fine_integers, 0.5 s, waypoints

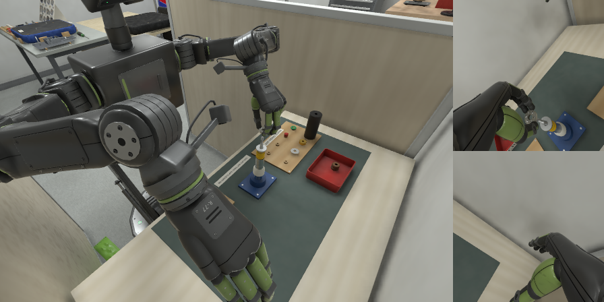R 653 -245 310, 0 0 -100, 100 0 0, 96, tips 15 -12 123, 21 106 124, 4 106 125, -13 107 122, -28 104 102. L 479 112 252, 2 -1 -100, -94 33 -2, 21, tips 15 -29 124, 23 -64 125, 6 -67 125, -10 -42 58, -22 -41 52. Base. Camera 739 -344 645, -49 55 -68, 77 64 -3
65324,-24491,31007,-22198,-22196,29,9600,1493,-1205,12306,2112,10566,12424,394,10634,12532,-1255,10670,12162,-2815,10437,10222,47942,11190,25229,-18065,25586,-331,2124,1484,-2901,12414,2314,-6393,12478,614,-6658,12485,-1044,-4161,5766,-2170,-4138,5221,0,0,0

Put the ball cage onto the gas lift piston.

65337,-24487,30996,-22204,-22201,24,9600,1492,-1200,12307,2112,10562,12425,393,10631,12533,-1256,10666,12164,-2815,10434,10224,47969,11125,21087,-18059,25589,-338,630,1527,-3428,12295,2287,-6236,12436,611,-6301,12364,-1064,-4187,5765,-2112,-4081,5236,18,0,4
